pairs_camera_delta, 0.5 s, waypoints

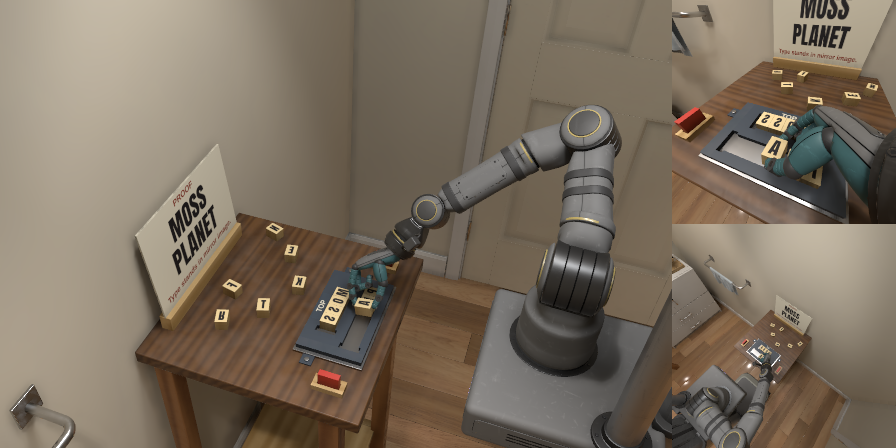R 55 151 1313, -12 99 0, -93 -11 36, 17, tips 13 18 104, 13 57 105, 5 38 52. Base. Camera 1021, 1 -75 -66

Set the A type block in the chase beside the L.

position x=+0 y=+6 z=+6 rotation rx=-0.4 ry=+0.0 rz=-0.6 grip=-15 thumb thumb_x=+1 thumb_y=+16 thumb_z=-5 index index_x=+2 index_y=-15 index_z=-5 middle middle_x=+0 middle_y=+0 middle_z=+1 | base forward=+0 left=+0 turn_left=+0.0
